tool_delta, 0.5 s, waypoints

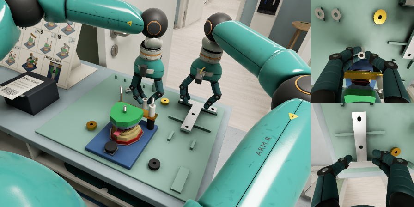R 167 399 565, -4 100 1, -91 -4 42, 48, tips 0 -33 146, 12 32 147, -12 32 147. L 5 401 560, -2 100 1, 91 3 -41, 7, tips 0 14 145, 12 -10 147, -12 -11 147. Base. Camera 467, 5 60 80, 100 -8 0

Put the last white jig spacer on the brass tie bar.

R500500500500500500501t500500500i500500500m500500500 L458466400500500500493t500493497i500505498m500506498 B500500500
